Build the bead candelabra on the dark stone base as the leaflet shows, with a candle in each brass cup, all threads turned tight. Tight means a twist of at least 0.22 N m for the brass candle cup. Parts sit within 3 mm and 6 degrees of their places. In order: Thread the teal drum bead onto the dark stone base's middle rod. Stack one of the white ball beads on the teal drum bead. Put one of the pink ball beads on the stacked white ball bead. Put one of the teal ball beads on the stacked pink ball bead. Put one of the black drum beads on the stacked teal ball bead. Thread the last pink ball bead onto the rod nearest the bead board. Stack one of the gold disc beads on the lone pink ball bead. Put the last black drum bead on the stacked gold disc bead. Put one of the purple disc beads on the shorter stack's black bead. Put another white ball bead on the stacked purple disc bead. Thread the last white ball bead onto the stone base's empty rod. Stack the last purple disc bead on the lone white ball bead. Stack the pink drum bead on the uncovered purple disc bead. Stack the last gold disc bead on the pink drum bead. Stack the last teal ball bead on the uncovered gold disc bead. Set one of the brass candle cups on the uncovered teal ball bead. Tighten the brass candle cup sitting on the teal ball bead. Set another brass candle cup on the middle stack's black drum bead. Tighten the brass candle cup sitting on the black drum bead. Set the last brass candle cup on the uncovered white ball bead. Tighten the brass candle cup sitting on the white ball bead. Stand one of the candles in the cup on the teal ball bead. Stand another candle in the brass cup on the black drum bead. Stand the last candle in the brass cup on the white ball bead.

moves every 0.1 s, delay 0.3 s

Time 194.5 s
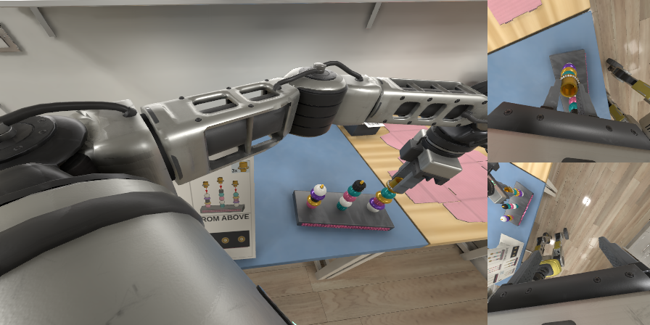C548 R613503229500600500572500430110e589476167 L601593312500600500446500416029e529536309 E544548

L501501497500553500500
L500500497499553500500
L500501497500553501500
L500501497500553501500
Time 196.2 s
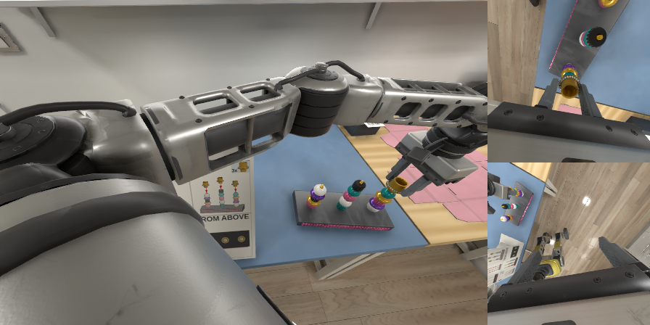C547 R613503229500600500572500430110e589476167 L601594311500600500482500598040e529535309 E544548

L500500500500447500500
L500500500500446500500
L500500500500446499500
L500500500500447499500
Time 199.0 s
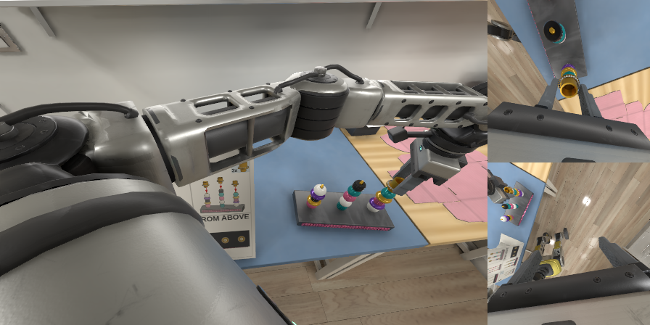C547 R613503229500600500572500430110e589476167 L601594311500600500544500590040e529536309 E544548

hold
hold
L500500501500523500478
L500500501500546500500
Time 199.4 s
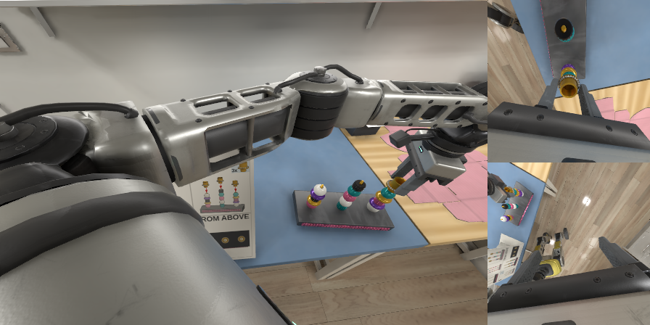C547 R613503229500600500572500430110e589476167 L601594312500600500535500594040e529537309 E544548

L500500500500553500500
L500500500500553500500
L500500500500553500500
L500500500500554500500
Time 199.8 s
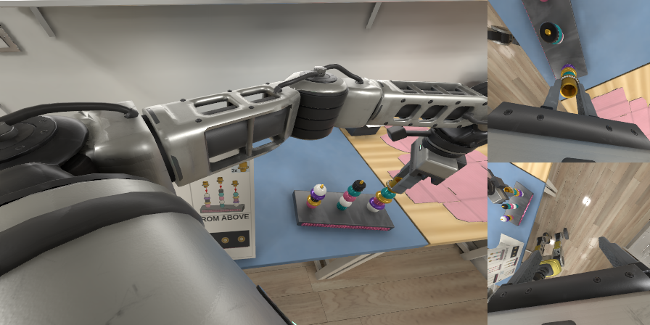C547 R613503229500600500572500430110e589476167 L601594312500600500565500576029e529536309 E544548

L500500500500554501500
L500500500500553501500
L500500500500553500500
L500500500500554500500
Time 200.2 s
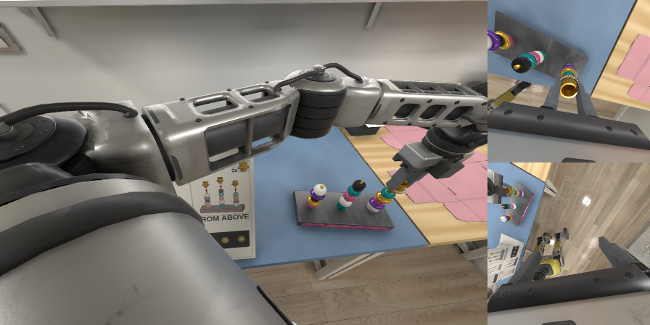C547 R613503229500600500572500430110e589476167 L601594312500600500600500504029e529536309 E544548

L500500500500554501500
L501500500500553501500
L501500500500553500500
L501500500500553500500
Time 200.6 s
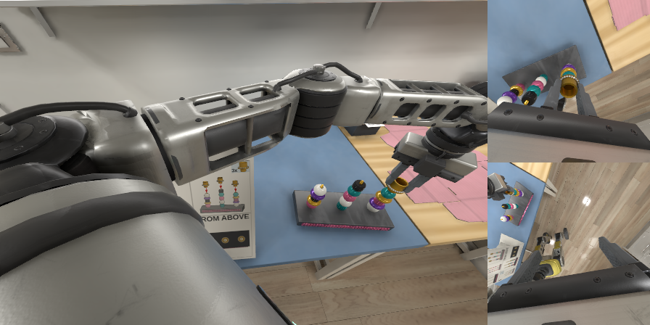C547 R613503229500600500572500430110e589476167 L601594312500600500571500430029e529536309 E544548

L501500500500554500500
L501500500500554500500
L501500500500553500500
L501500499500553500500
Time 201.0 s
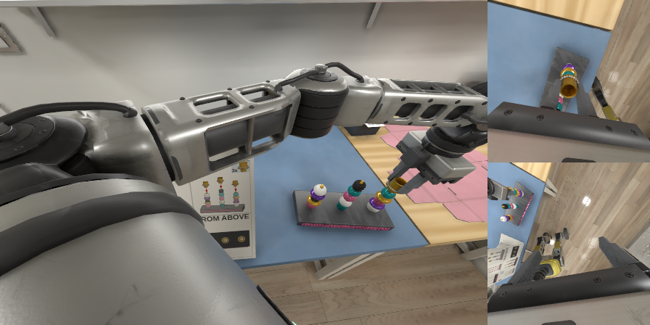C547 R613503229500600500572500430110e589476167 L601594312500600500498500400029e529536309 E544548

L501500499500554500500
L501500499500554500500
L500500499500553500500
L500500499500553500500
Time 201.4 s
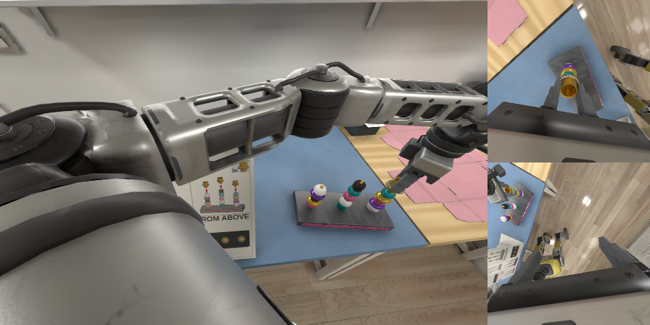C548 R613503229500600500572500430110e589476167 L601594312500600500425500434029e529536309 E544548

L500500499500554500500
L500500499500554500500
L500500499500554501500
L500500499500553501500
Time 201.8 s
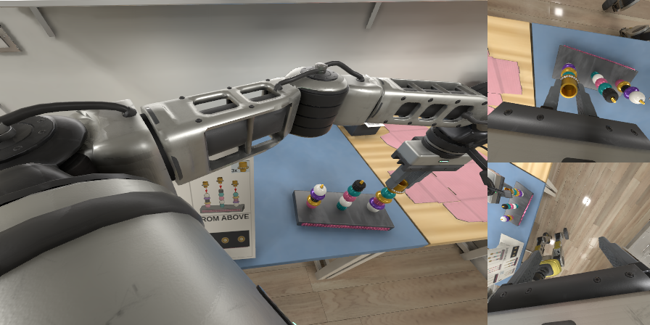C548 R613503229500600500572500430110e589476167 L601594312500600500400500509029e529535309 E544548

L500500499500553501500
L500500499500550501511
L500500499500531501500
hold
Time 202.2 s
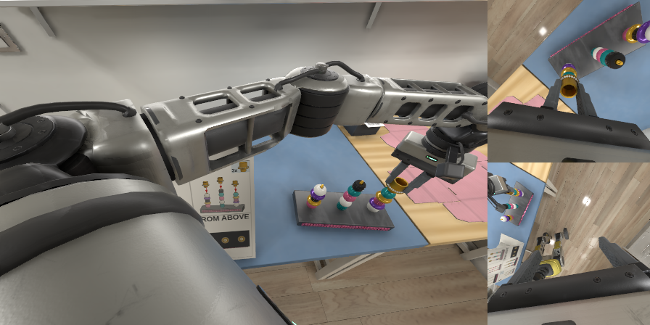C548 R613503229500600500572500430110e589476167 L601594312500600500439500579029e529535309 E544548

L500500500500502500500
hold
hold
hold
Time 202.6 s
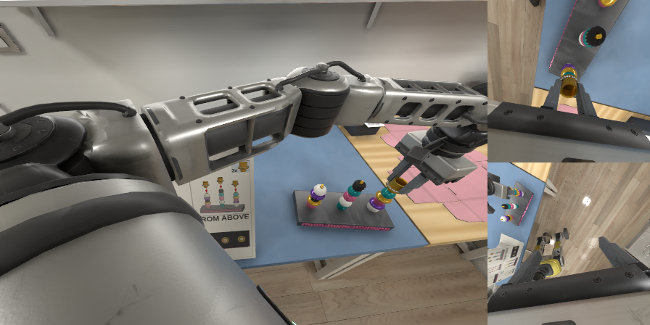C548 R613503229500600500572500430110e589476167 L601594312500600500483500599029e529535309 E544548

hold
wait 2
L500500500500477500500
L500500500500454500500
L500500500500447500500
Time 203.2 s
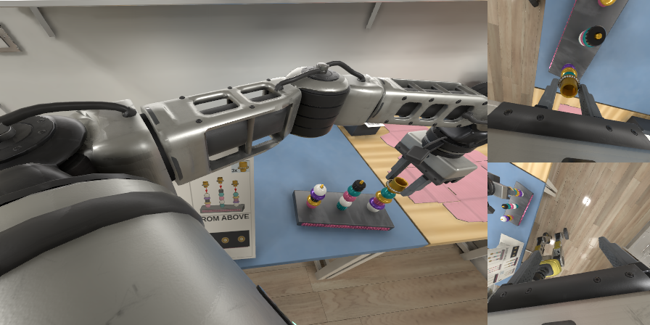C547 R613503229500600500572500430110e589476167 L601594312500600500483500599040e529535309 E544548

L500500500500446500500
L500500500500446500500
L500500500500447500500
L500500500500447500500
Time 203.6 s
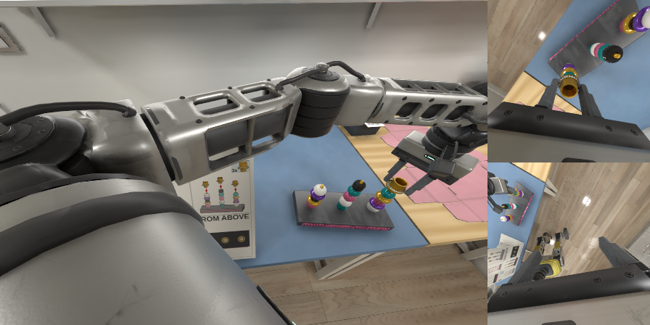C547 R613503229500600500572500430110e589476167 L601594312500600500434500575040e529535309 E544548

L500500500500446500500
L500500500500446500500
L500500500500447500500
L500500500501447500500
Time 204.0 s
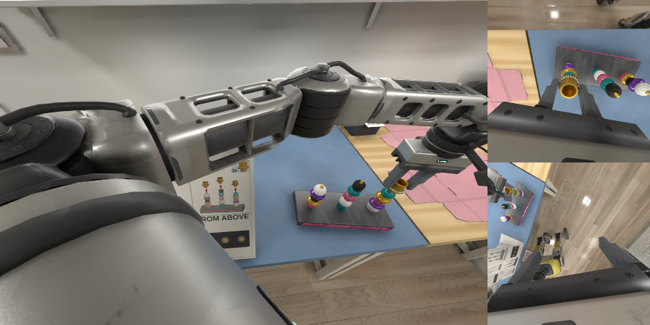C547 R613503229500600500572500430110e589476167 L601594312500600500400500503040e529535309 E544548

L500500500501446500500
L500500500500446499500
L500500500500447499500
L500500500500447500500
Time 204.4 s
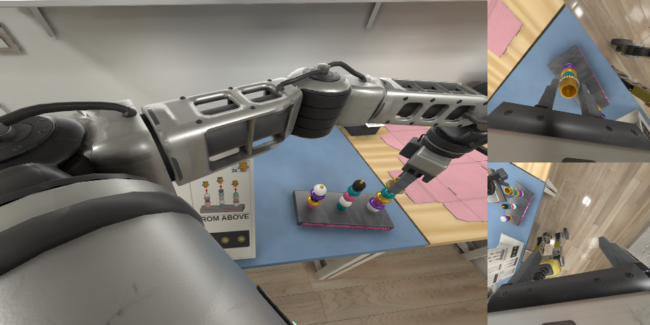C547 R613503229500600500572500430110e589476167 L601594312499600500430500429040e530535308 E544548

L500500500500446500500
L500500500500446500500
L500500500500447500500
L500500499500447500500
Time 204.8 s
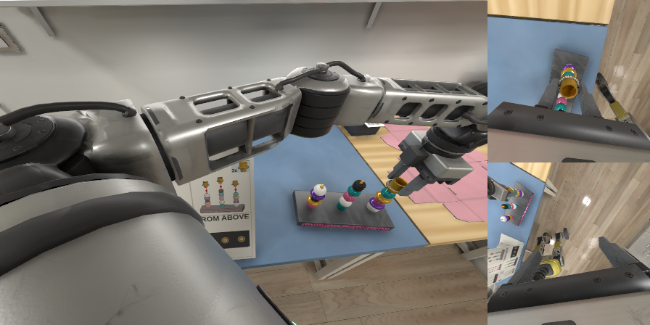C548 R613503229500600500572500430110e589476167 L601594312500600500505500400040e529535309 E544548

L500500500500446500500
L500500500500446500500
L500500500500447500500e499504500
L500500500501447500500
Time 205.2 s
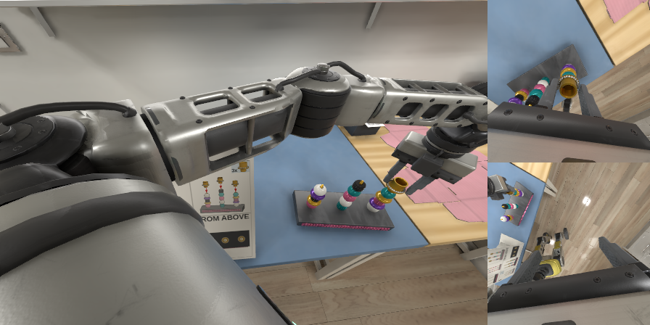C547 R613503229500600500572500430110e589476167 L601594311500600500577500436040e529535309 E544548

L499500500501446500500
L500500500500446500500
L500500501500447500500
L500500500500447500500
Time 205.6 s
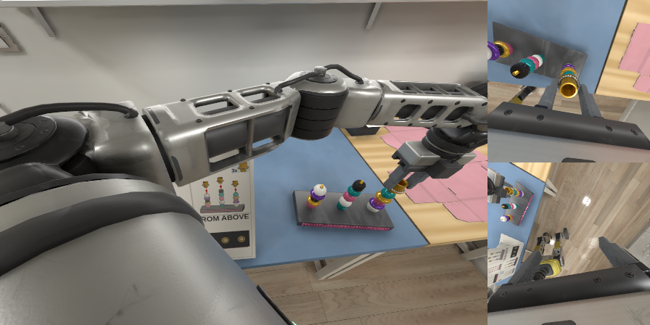C547 R613503229500600500572500430110e589476167 L601594312500600500599500513040e529536309 E544548

L500500500500450500500
L500500500500469500500
hold
L500500500500499500500
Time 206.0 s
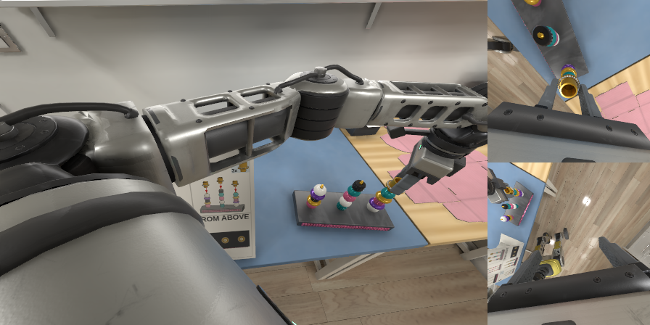C547 R613503229500600500572500430110e589476167 L601594312500600500558500581040e529537309 E544548

hold
L500500500500504500478
L500500500500523500500
L500500500500543500500
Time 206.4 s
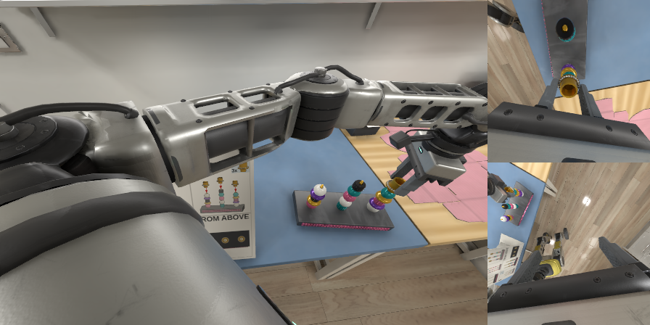C547 R613503229500600500572500430110e589476167 L601594312500600500534500594040e529537308 E544548

L500500500500552500500
L500500500500553500500
L500500500500553500500
L500500500500554500500
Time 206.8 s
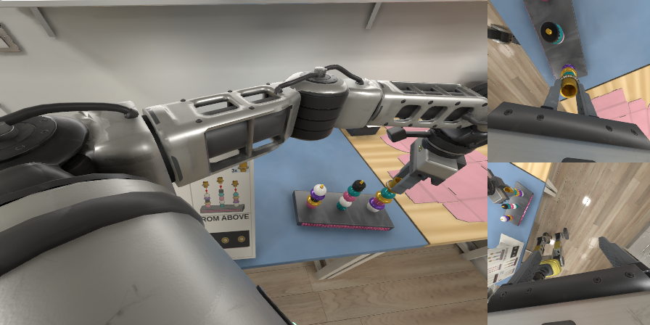C547 R613503229500600500572500430110e589476167 L601594312500600500564500577029e529537309 E544548

L500500500500554500500
L500500500500553501500
L500500500500553501500
L500500500500554500500
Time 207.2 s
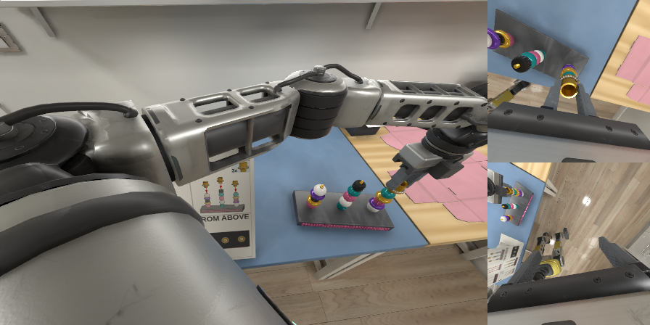C547 R613503229500600500572500430110e589476167 L601594312500600500600500506029e529536309 E544548

L500500500500554500500
L500500500500553501500
L501500500500553501500
L501500500500554501500
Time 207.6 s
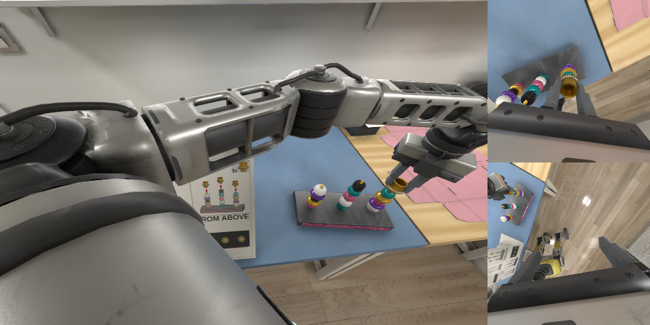C547 R613503229500600500572500430110e589476167 L601594312500600500572500431029e529536309 E544548

L501500500500554500500
L500500500500554500500
L501500500500553500500
L501500500500553500500
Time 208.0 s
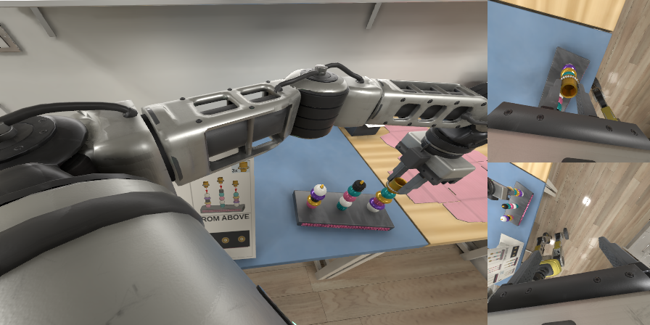C547 R613503229500600500572500430110e589476167 L601594312500600500499500400029e529536309 E544548

L501500499500554500500
L501500499500554500500
L500500499500554500500
L500500499500553500500
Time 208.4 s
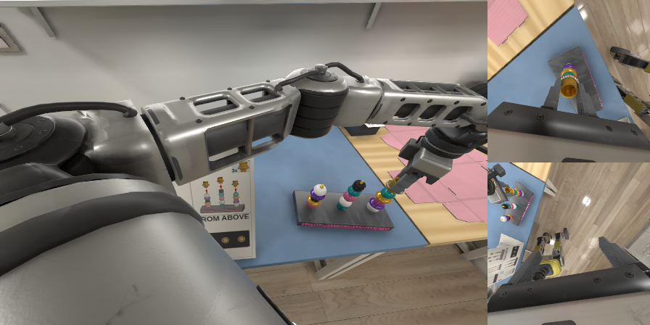C547 R613503229500600500572500430110e589476167 L601594312500600500426500433029e529536309 E544548

L500500499500553500500
L500500499500554500500
L500500499500554500500
L500500499500554500500
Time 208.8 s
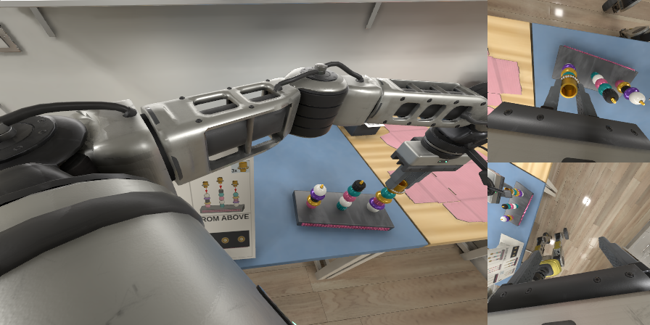C548 R613503229500600500572500430110e589476167 L601594312500600500400500508029e529536309 E544548

L500500499500553500500
L500500499501549500512
L500500500501531500500
L500500500500511500500
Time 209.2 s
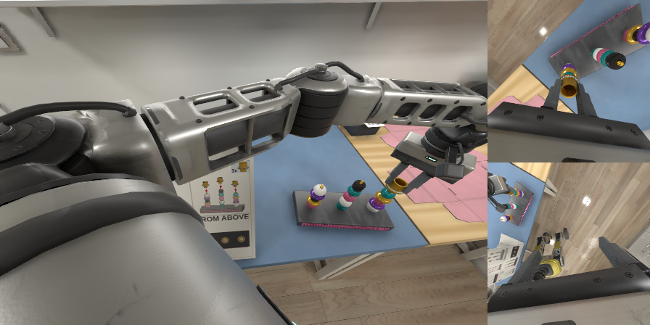C548 R613503229500600500572500430110e589476167 L601594312500600500439500579029e529536309 E544548

hold
hold
hold
L500500501500477500500
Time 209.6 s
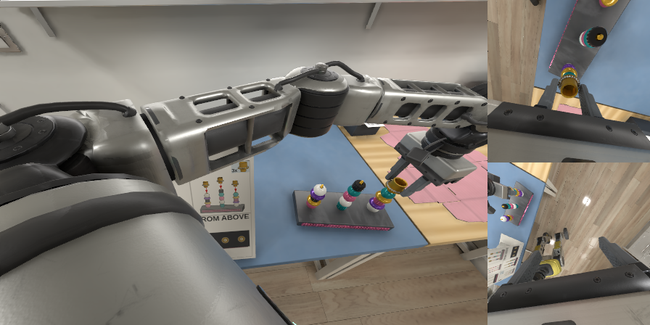C547 R613503229500600500572500430110e589476167 L601594312500600500482500598041e529535309 E544548

L500500501500454500500
L500500500500447500500
L500500500500447500500
L500500500500447500500
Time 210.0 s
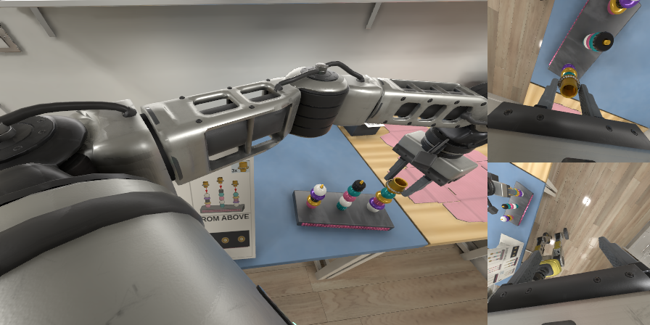C547 R613503229500600500572500430110e589476167 L601594312500600500459500591041e529535309 E544548

L500500500500447500500
L500500500500446500500
L500500500500446500500
L500500500500447500500
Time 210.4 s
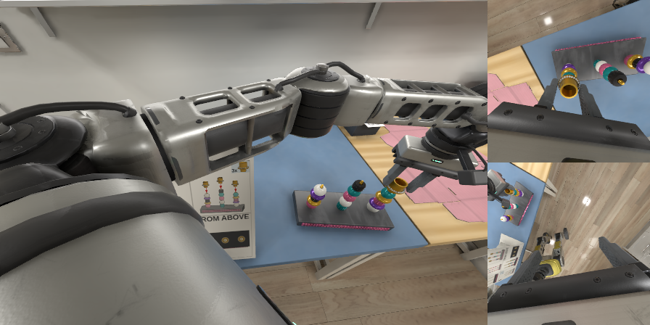C547 R613503229500600500572500430110e589476167 L601594312500600500405500532041e529535309 E544548

L500500500500447500500
L500500500500447500500
L500500500500447499500
L500500500500446499500
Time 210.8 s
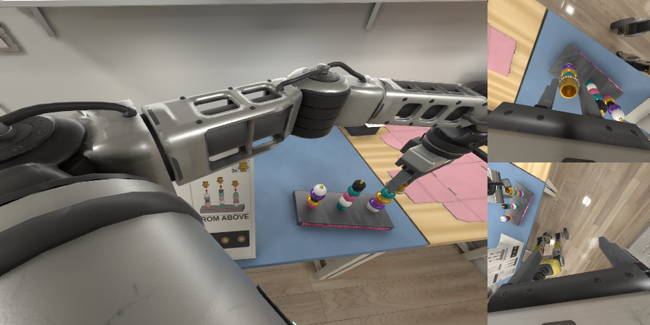C547 R613503229500600500572500430110e589476167 L601594312500600500412500453041e529535309 E544548

L500500501500446500500
L500500500500447500500
L500500499500447500500
L500500500500447500500
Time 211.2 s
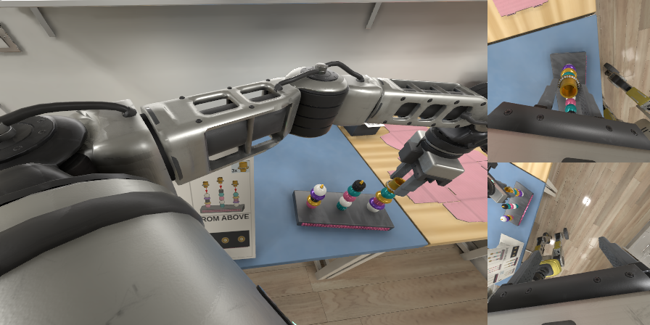C547 R613503229500600500572500430110e589476167 L601594312500600500475500403041e529535309 E544548

L500500500500447500500
L500500500500446500500
L500500500500446500500
L500500500500447500500e501505499
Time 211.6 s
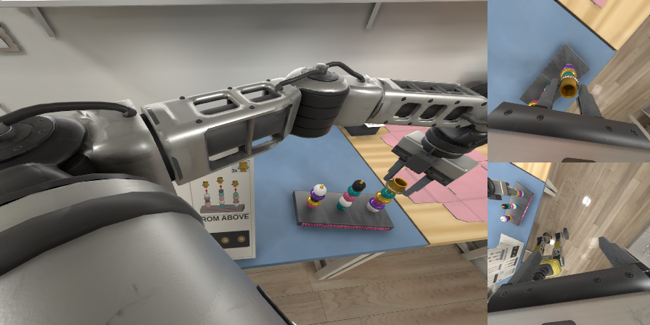C547 R613503229500600500572500430110e589476167 L601594312500600500553500415041e529536309 E544548

L500500500500447500500
L500500500500447500500
L500500501500447500500
L500500500500446500500
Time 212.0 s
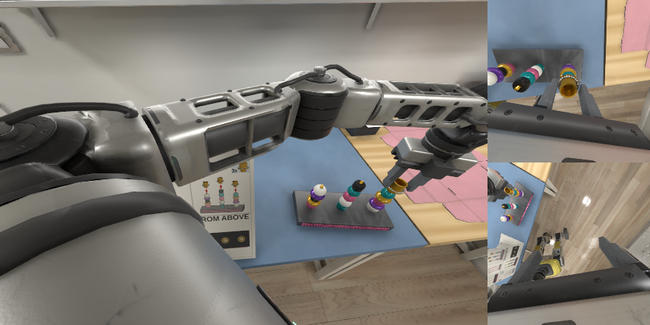C547 R613504229500600500572500430110e589476167 L601594312500600500598500482041e529537309 E544548

L500500500500446500500
L500500500500447500500
L500500500500451500500
L500500500500469500500
